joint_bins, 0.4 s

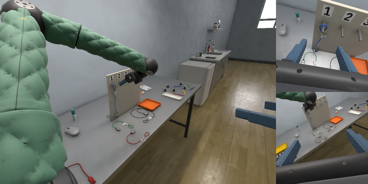R joints 56 23 -33 141 -117 72 28, 525 70 1293, 33 91 -25, 93 -36 -6, 110. L joints -17 124 7 115 -108 100 130, 614 682 1186, -10 81 -57, 99 13 0, 70. Torso joints 668. Camera 126 70 1462, 64 66 -40, 72 -70 0

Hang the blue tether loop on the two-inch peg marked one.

done
